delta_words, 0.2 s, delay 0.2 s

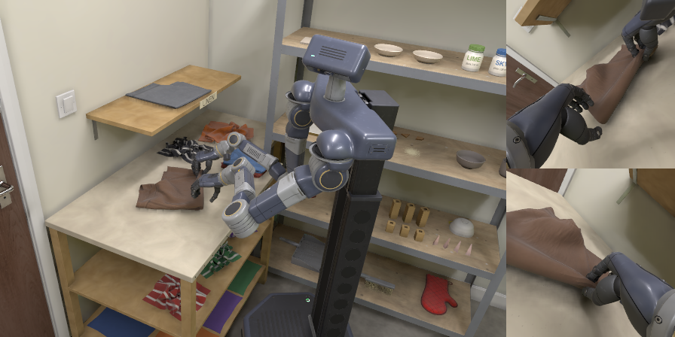R -170 1000 1625, -24 97 -1, -97 -24 0, 4, tips 15 32 125, 22 51 126, 8 52 126, -12 47 121, -28 49 109. L -122 967 1411, -21 97 8, 92 23 -33, 46, tips 15 -17 124, 21 -77 125, 4 -77 125, -13 -78 122, -27 -80 109. Base. Camera 1837, 4 50 86, 100 -7 0

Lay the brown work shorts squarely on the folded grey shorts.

R right 1 ccw 2 close 4t505541480i496477488m497486493r501496498l500500500 L left 12 down 6 away 18 ccw 3 open 1t500500500i500500500m499500500r500500500l500500500 B500500500
